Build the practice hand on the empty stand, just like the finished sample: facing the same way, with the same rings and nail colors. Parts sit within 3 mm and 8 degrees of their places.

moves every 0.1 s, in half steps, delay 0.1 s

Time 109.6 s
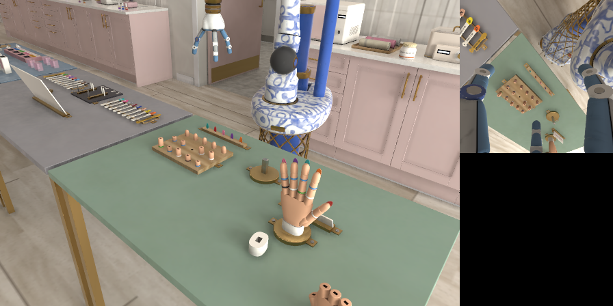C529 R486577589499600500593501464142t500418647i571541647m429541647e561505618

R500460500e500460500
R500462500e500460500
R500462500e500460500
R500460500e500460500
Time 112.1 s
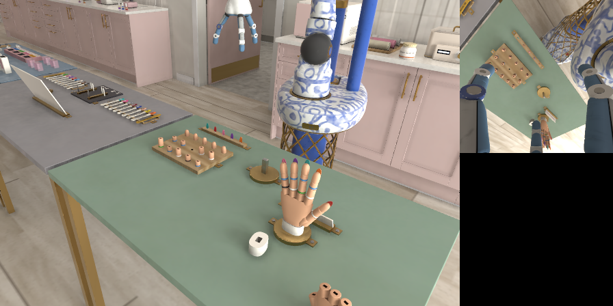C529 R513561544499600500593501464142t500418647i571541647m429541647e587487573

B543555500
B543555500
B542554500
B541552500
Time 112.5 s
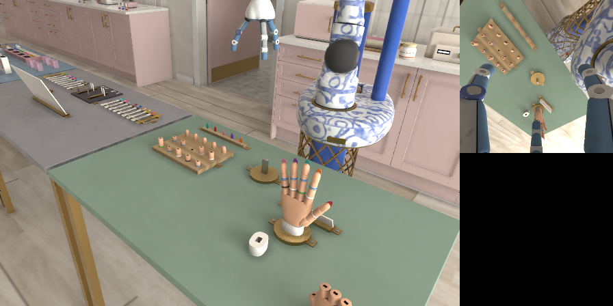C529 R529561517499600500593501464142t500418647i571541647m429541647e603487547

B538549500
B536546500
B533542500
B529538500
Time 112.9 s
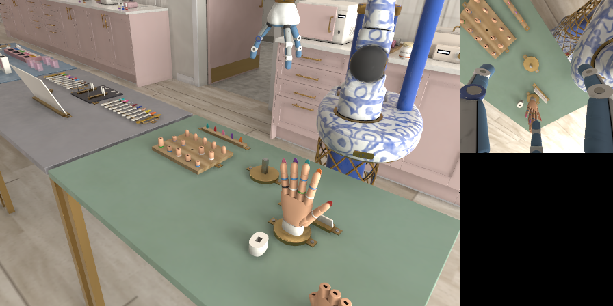C529 R542561495499600500593501464142t500418647i571541647m429541647e616487525

B525533500
B521527500
B516520500
B511513500
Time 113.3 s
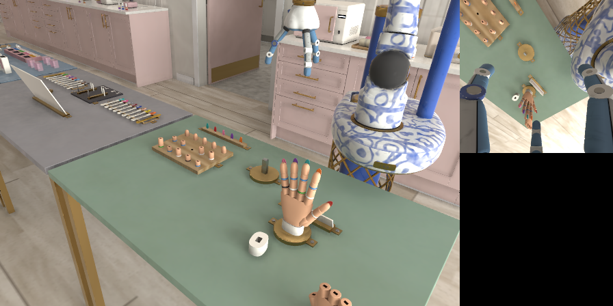C529 R550561481499600500593501464142t500418647i571541647m429541647e624487511

B506507500
hold
hold
hold
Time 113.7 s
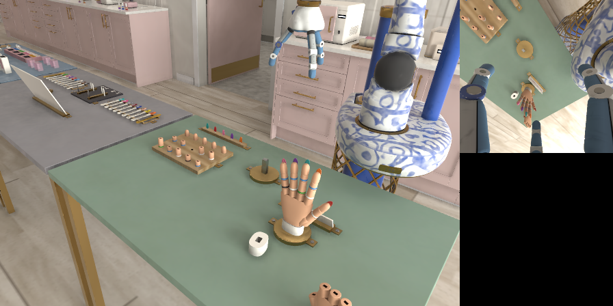C529 R551561480499600500593501464142t500418647i571541647m429541647e625487509

hold
hold
R500490500
R500480500
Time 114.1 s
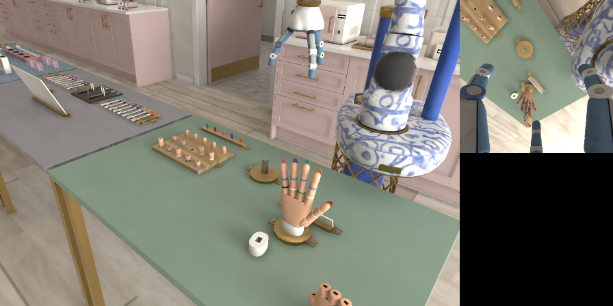C529 R551560480499600500593501464142t500418647i571541647m429541647e625487509

R498478494
R496480486t500503500i498499500m502499500
R490492469500502500500t500508500i493496500m507496500
R481510451500504500500t500512500i490494500m510494500
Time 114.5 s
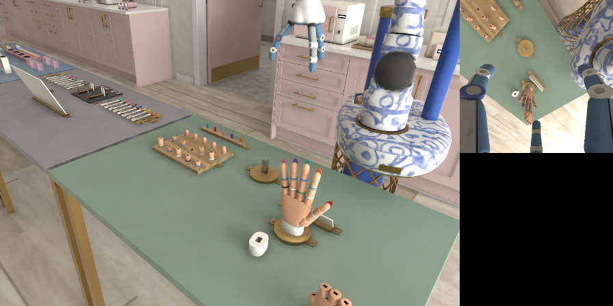C529 R549557475499600500593501463136t500424647i566538647m434538647e624486507

R473526432500504500500t500511500i491495500m509495500
R469536418500506500500t500508500i491495500m509495500
R468540412500506500500t500506500i491495500m509495500
R467544407498506501500t500505500i491495500m509495500
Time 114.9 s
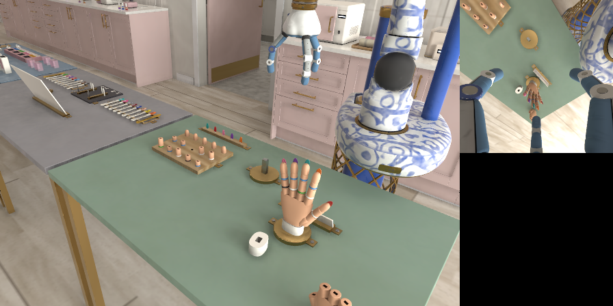C529 R543565457500600501591500459111t500435647i554531647m446531647e615486492

R465546408498506501500t500505500i491495500m509495500
R465546408498506501500t500506500i491495500m509495500
R465546408498506501500t500507500i491494500m509494500
R465546408498506501500t500508500i490494500m509494500
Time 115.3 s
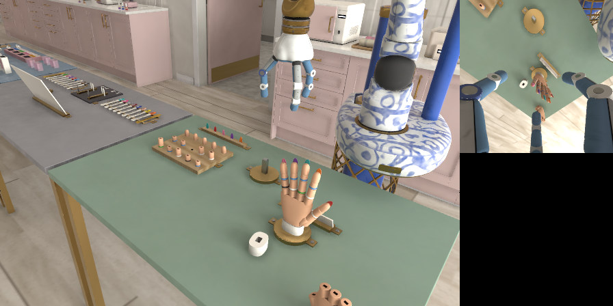C529 R535575437500600501589500455090t500443647i544525647m456525647e606490473

R465546408498506504500t500508500i490494500m510494500
R465546408498506504500t500508500i496498500m504498500
R468552412498506501500t500508500i495497500m505498500
R470560415t500509500
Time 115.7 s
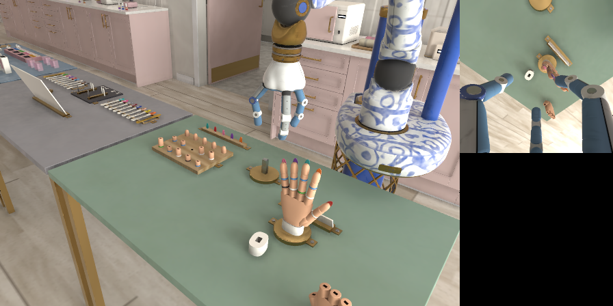C529 R528585417500600501587501451072t500453647i537521647m463521647e597500456

R473572427498504501500t500503500i494497499m506497499e466554436
R478586443t500513497i482490494m519489494e471554443
R484596460497504502500t500504500i500500499m500499500e472550456
R488602474i504502501m496502501
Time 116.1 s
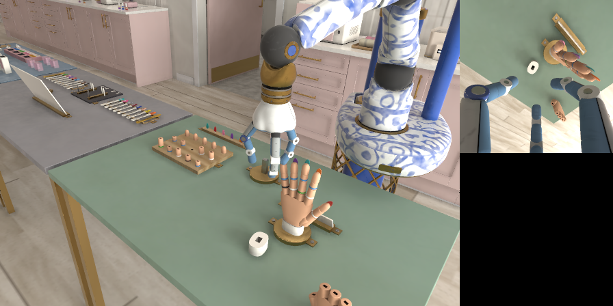C529 R524602406500600500586500449048t500462646i526515644m474515644e589512444

R492606488
R498606497t500499500
R498606501i502501500
R499602503
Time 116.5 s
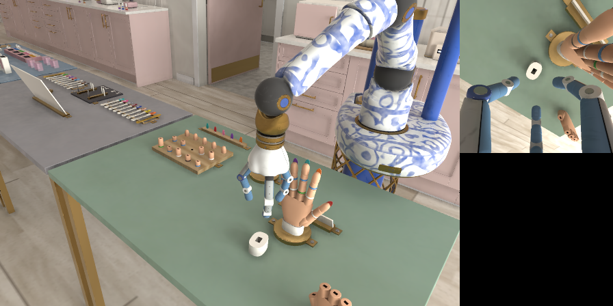C529 R523628404500600500586500449063t500460647i534520647m466520647e583522438

R499588503e483544477
R501570502
R501548502
R500528500
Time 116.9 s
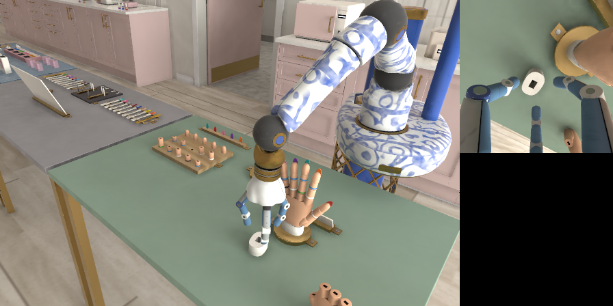C529 R523642404499600499586500449064t500460647i535520646m466520647e580530434

R500512500
hold
hold
hold
hold
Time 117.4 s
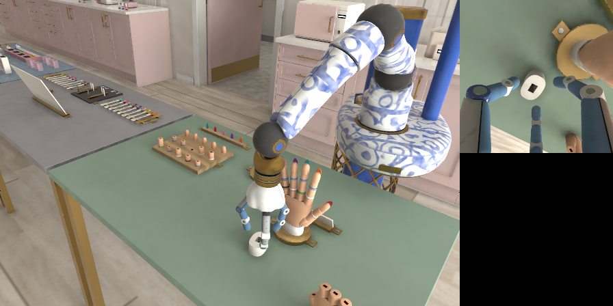C529 R523643404499600499586500449064t500460647i535520646m466520647e579531434

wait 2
R498504497
R497510492503500501500
R497524492
R498534497
R500530500
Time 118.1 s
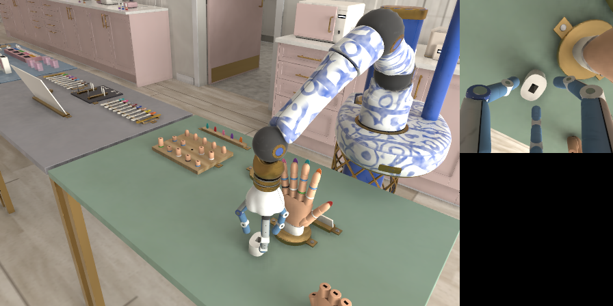C529 R522647402499600500586501449064t500460647i535520646m466520647e578535432

R500520500
hold
hold
hold
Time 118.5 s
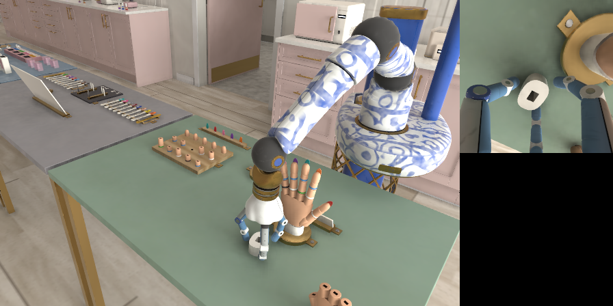C529 R522651402499600500586501449064t500460647i535520646m466520647e578537432

Rt500506500i495497500m505497500
R500500500t500511500i491495500m510494500
Rt500512500i490494500m511494500
Rt500512500i490494500m511494500
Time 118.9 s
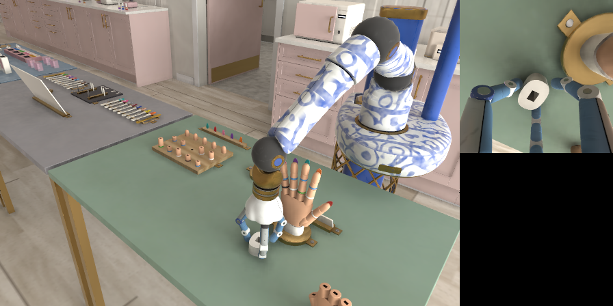C529 R522651402499600500586501449046t500469647i527516647m473516647e578537432

Rt500499500i490494500m500500499
Rt500506497i493496497m508494496
Rt500513494i486492493m516489492
Rt500519493i485490492m519488492
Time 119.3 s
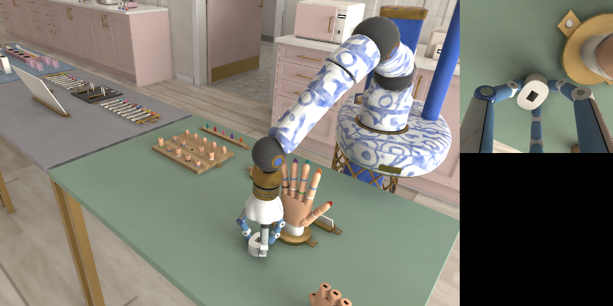C529 R522651402499600500586501449043t500469647i524515646m475515646e578537432

Rt500519493i484489491m519487491
Ri484488492
hold
Ri485488492
hold
R500494500
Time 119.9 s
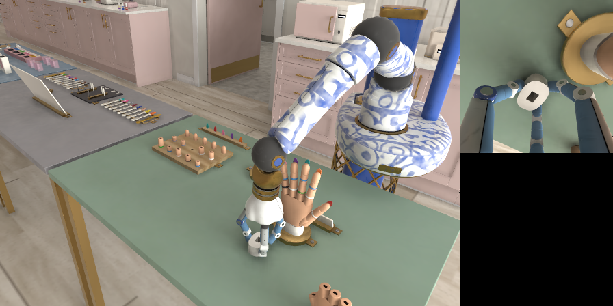C529 R522651402499600500586501449041t500469647i523514646m476515646e578537432

R500486500m517486491
R500470500
R500450500
R501432502500502500500i485487492m517485491
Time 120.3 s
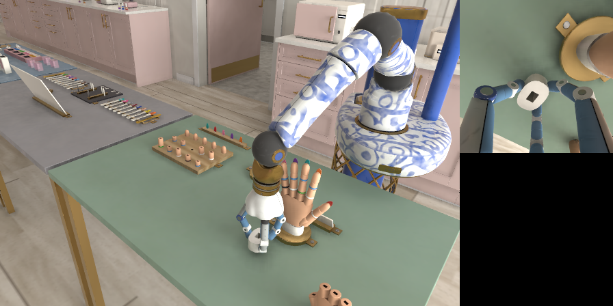C529 R522644402499600500586501449041t500469647i523514646m476515646e579533433

R502416503
R502406506499504498500e526450519
R501400509499506498500
R503398512502510499500
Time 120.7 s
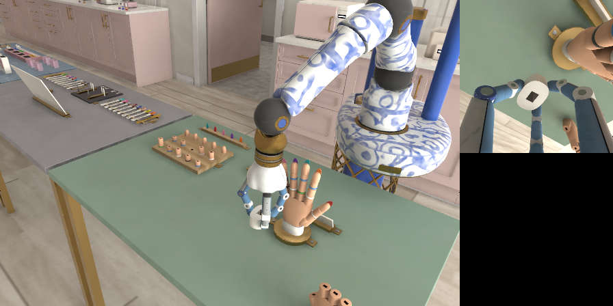C529 R523624404499600499584501446041t500469647i523514646m476514646e584521438

R504398517502512499500i486486492m516485491
R503402527500516500500
R505404537500522500500
R506414551502532499500
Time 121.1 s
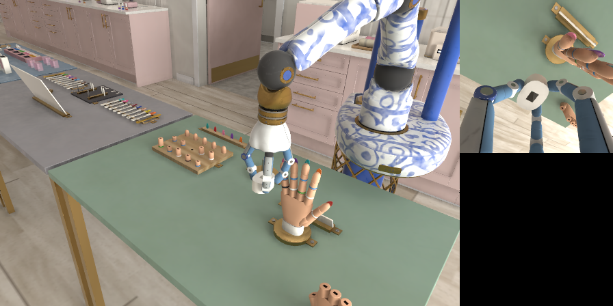C529 R524603410498600499577501436041t500469647i524514646m476514646e591510445

R507428564502540499500m515484492e530458533
R508448576502546499500
R509470585502550499500
R508492587502554499500i487486493
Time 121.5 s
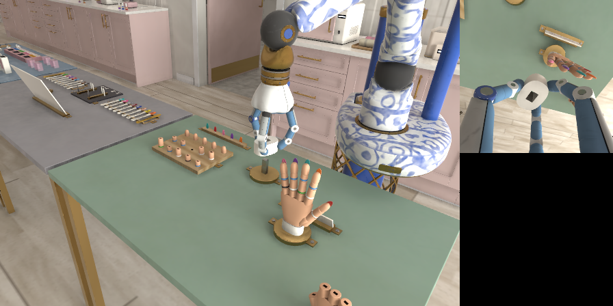C529 R526591426499600500551500414041t500469647i523514646m476514646e597501454

R509510589500554500500
R510522591500554500500
R511528592502556499500
R509530592502556499500e504494510
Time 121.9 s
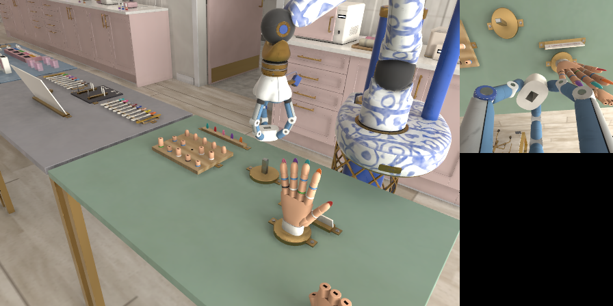C529 R528595446499600500511500401041t500469647i524513646m476514646e599497460

R509532589503554501500
R509536589503554501500
R510540591500554500500
R509548589500552500500i488487493m514484492
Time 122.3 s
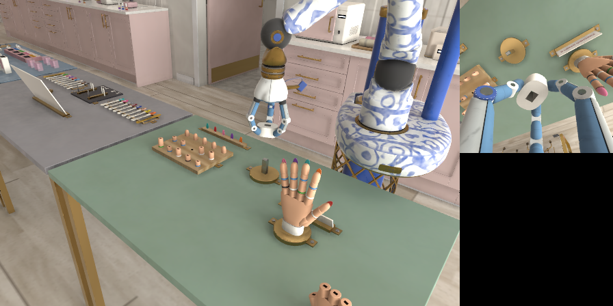C529 R530605468500600499466499406041t500469647i524513646m476514646e597496462

R510554586503550501500
R511564576503546501500
R507574564502538499500e448530488
R505574549502528499500e445536488
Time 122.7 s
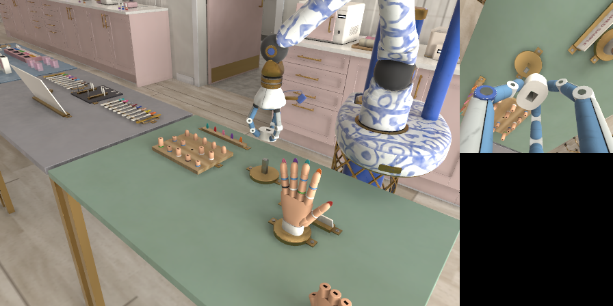C529 R532618482500600500439500420041t500468647i524513645m476513646e588501461

R504566528500516500500i489486494m514485493e452532492
R504550514501508502500e465522496
R502534506e477514501
R501518502500500500500e488508500
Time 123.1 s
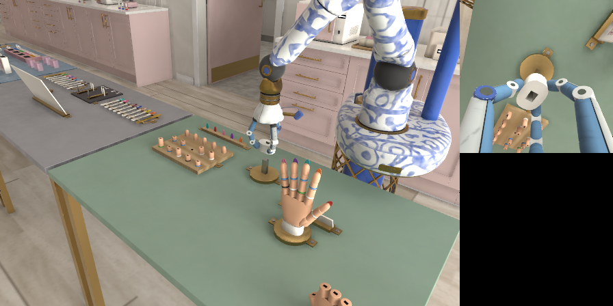C529 R532630486500600501433500426042t500468647i524513646m476513646e579507461

hold
hold
Ri490487494m513484493
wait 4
R499502498
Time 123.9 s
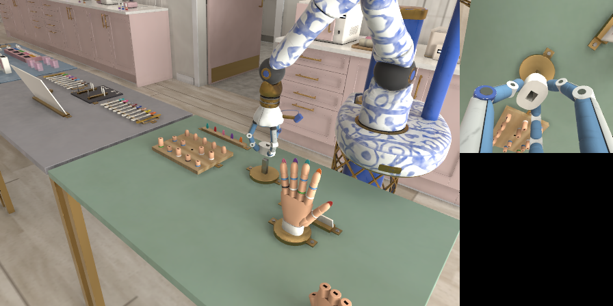C529 R532631486500600500433500426042t500468647i524513646m476513646e579507461

R498506497502496499500
R497508495502494499500
R497508492502494499500
R498508494502496499500
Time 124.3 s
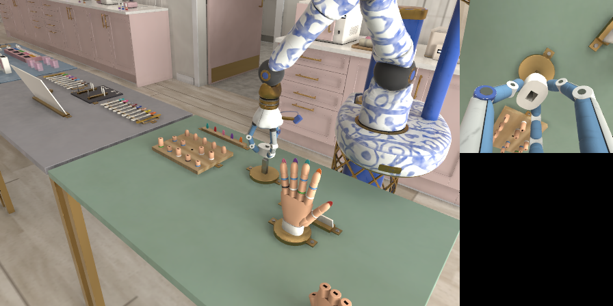C529 R531632485501600501436502423042t500468647i524513646m476513646e578508459

R499508498
R500508500
R500508500
R500508500t500521492i491486494
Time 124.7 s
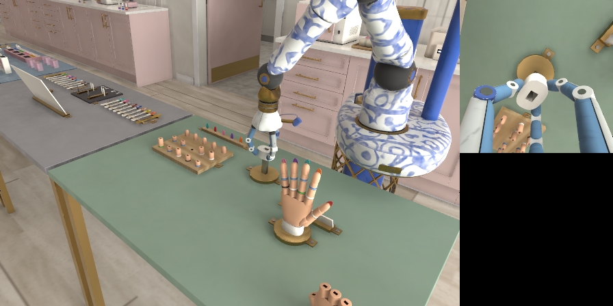C529 R531634484501600502436502423042t500468647i524513646m476513646e576510459

R500508500
R500508500
R500510500
R501510502
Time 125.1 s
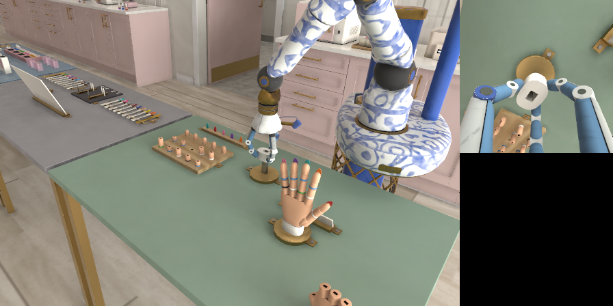C529 R531636484501600502436502423042t500468647i525512646m476513646e575511459

R501512502
R501510502
R501510502
R501510502
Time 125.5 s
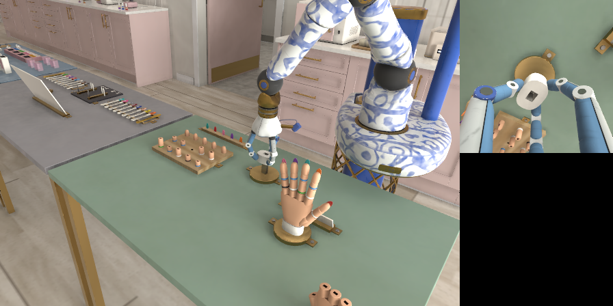C529 R531638484501600502436502423042t500468647i525512646m476513646e573512459

R501512502
R501512502
R499510503
R499510503
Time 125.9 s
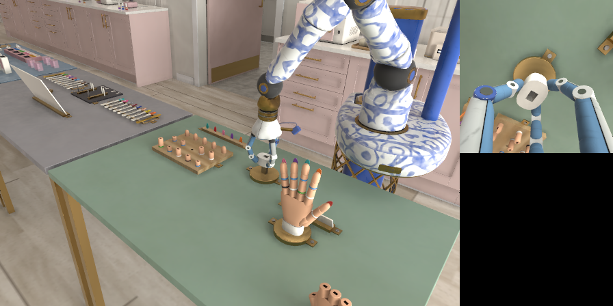C529 R531641484501600502436502423042t500468647i525512646m476513646e572513459

R501510502
R501510502
R501510502
R501510502
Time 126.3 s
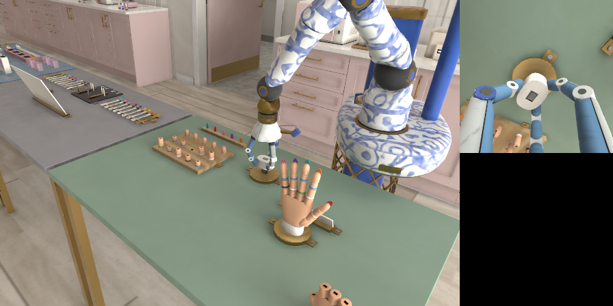C529 R531643484501600502436502423042t500468647i525512646m476513646e570514460

R499512503
R499512503
R501510502
R501510502
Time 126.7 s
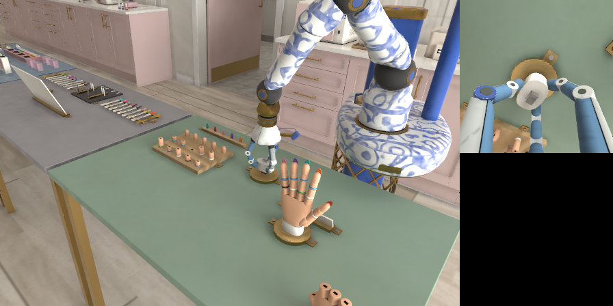C529 R531645484501600502436502423042t500468647i525512646m476513646e569516460

R501510502
R502510503
R502510503
R501508502
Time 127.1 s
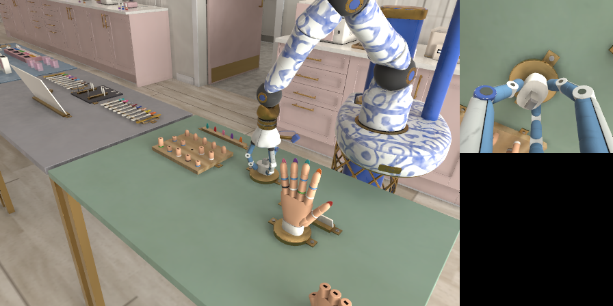C529 R531648484501600502436502423042t500468647i525513646m476514646e567517460

hold
R501502502
hold
hold
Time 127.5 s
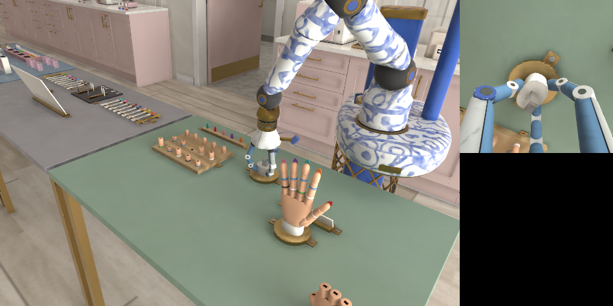C529 R531649484501600502436502423042t500468647i525512646m476514646e567517460

Rt500511497i495494498m507492497
Rt500501500i499500500m501500500
Rt500499500i501500500m499500500
Rt500498500i502500500m498500500
Rt500498500i502500500m498500500
Rt500497500i502500500m497500500
Rt500496500i506503500m493503500
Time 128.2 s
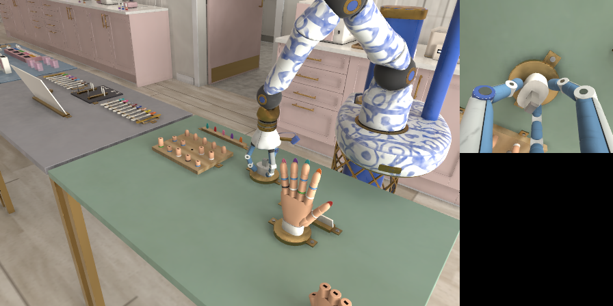C529 R531649484501600502436502423047t500466647i527514646m474516647e567517460

Rt500498499i505503500m492503499
Ri504503500m495503499
Rm499501500
R500494500
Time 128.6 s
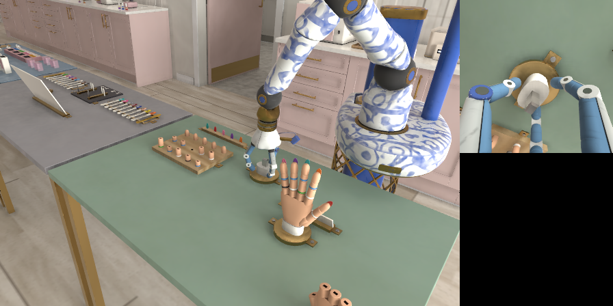C529 R531649484501600502436502423058t500463646i532517646m467519646e567518460

R500486500i500501500
R499468498e521486489
R499446498
R498426497500498500500
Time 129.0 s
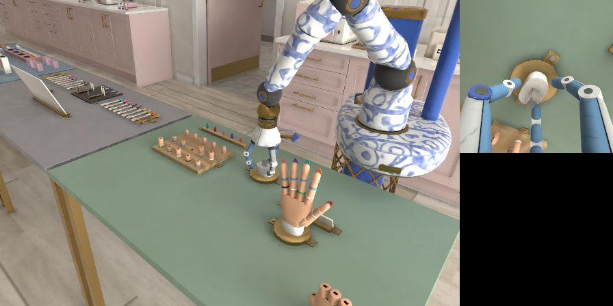C529 R531643484501600502436502423058t500463646i532518646m468519647e572514459

R497412495
R499402491500496500500
R500396488500494500500
R501394483499492498500e570456510
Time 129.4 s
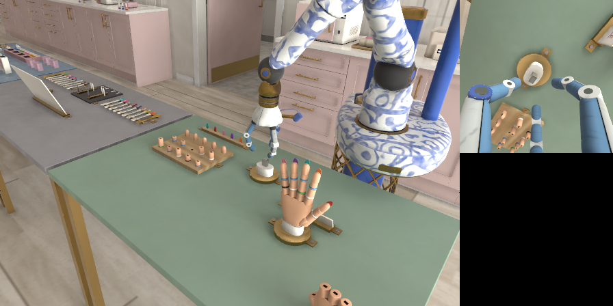C529 R531624483500600501438501421058t500463646i532518646m468519647e586502461

R499394477501488497500
R501394468502484499500t500496500i504502500m496502500
R502398463500480500500
R505404452499472498500i503502500m497502500
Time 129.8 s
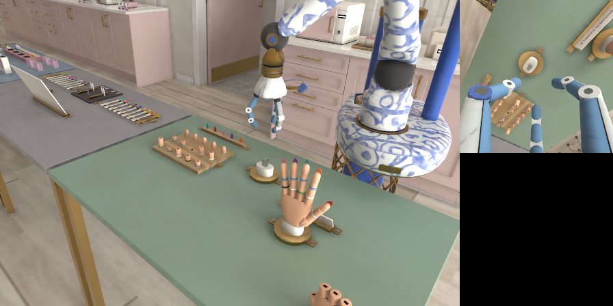C529 R532598477500600502448501414063t500460646i534520646m466520647e601494466

R508414438499462498500
R511432424500454500500
R513454416502448499500
R514476410501444497500
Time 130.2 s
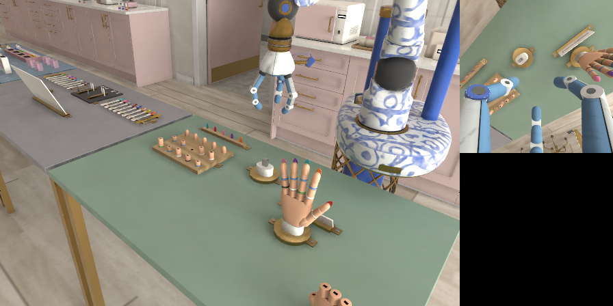C529 R534584464499600502474502404065t500459646i535520646m465520647e609490472

R515496408499444498500e506506475
R516510409497444499500
R518518408497442499500
R516520409499444498500
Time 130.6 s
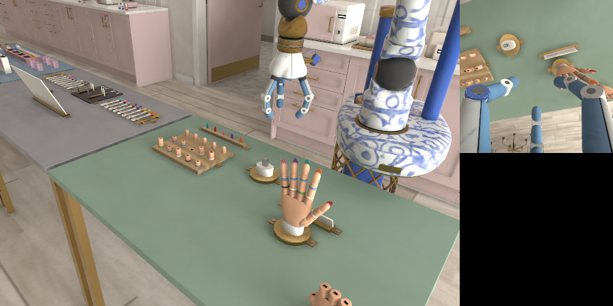C529 R537583444499600502517502401065t500459646i535520646m465521647e609492466

R514520410500444500500
R515520412498444501500
R517520411497444499500
R516520409497444499500e494524457
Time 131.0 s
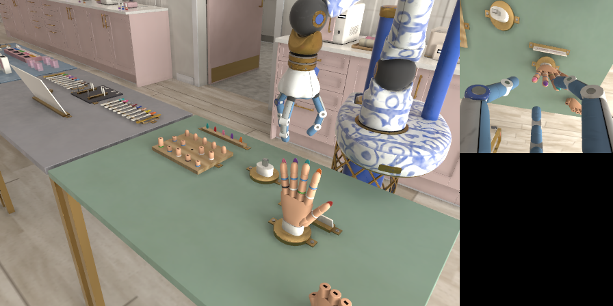C529 R541588422499600502561502421065t500459646i535520646m465521647e607496458

R516520409497442499500
R517520411497442499500
R514520413497444499500
R514520410499444498500
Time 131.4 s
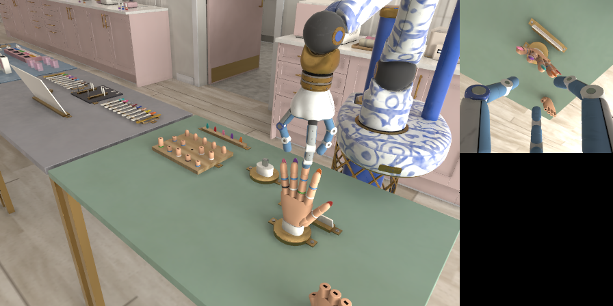C529 R545592402499600500589501454065t500459646i535520646m465521647e605502448

R514520410500444500500
R515520412497444499500
R515522412497444499500
R514524410497444499500e487550454
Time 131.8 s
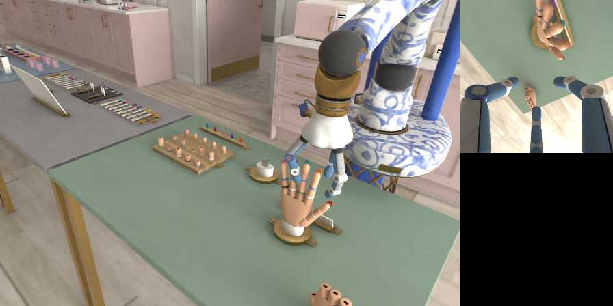C529 R548597382499600500600501496065t500459646i535520646m465521647e601511439

R516528409497444499500
R517536411498444501500
R514544413498444501500
R512556419497448499500
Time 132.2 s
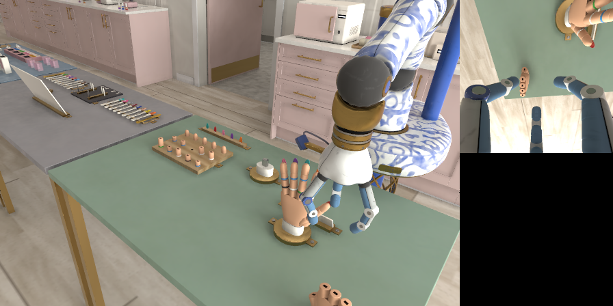C529 R552604363499600500592501538065t500459646i535520646m465521647e597526428

R512570429497456499500
R508574445497466499500
R503570467497480499500
R500556486498492501500
